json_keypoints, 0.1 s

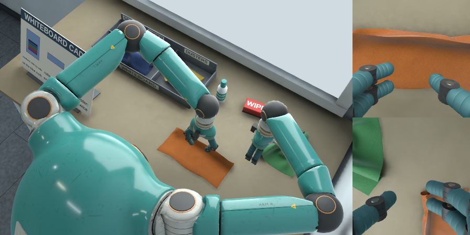R 464 -269 130, -1 -1 -100, -100 0 1, 34, tips 0 -26 146, 12 25 147, -12 25 147. L 393 -92 89, -1 0 -100, 0 -100 0, 40, tips 0 29 145, 12 -28 147, -12 -28 146. Base. Camera -176 -375 1264, 44 30 -85, 60 -80 3
{"right": {"points": [465.1, -268.0, 249.9, 491.0, -269.0, 129.6, 436.9, -269.0, 130.2], "thumb": [0.0, -26.2, 145.5], "index": [11.5, 25.0, 146.5], "middle": [-11.5, 25.0, 146.8]}, "left": {"points": [393.2, -92.6, 209.0, 392.5, -122.3, 88.9, 392.7, -62.2, 89.1], "thumb": [0.0, 29.2, 145.4], "index": [11.5, -28.1, 146.9], "middle": [-11.5, -27.9, 146.4]}, "base": [0.0, 0.0, 0.000]}

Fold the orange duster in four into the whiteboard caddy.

{"right": {"points": [465.3, -268.0, 249.7, 491.1, -268.9, 129.5, 437.0, -269.0, 130.0], "thumb": [0.0, -26.3, 145.5], "index": [11.5, 25.5, 146.5], "middle": [-11.5, 25.1, 146.7]}, "left": {"points": [395.9, -92.6, 181.7, 395.2, -122.3, 61.7, 395.3, -62.3, 61.8], "thumb": [0.0, 29.4, 145.4], "index": [11.5, -28.2, 146.8], "middle": [-11.5, -28.0, 146.3]}}
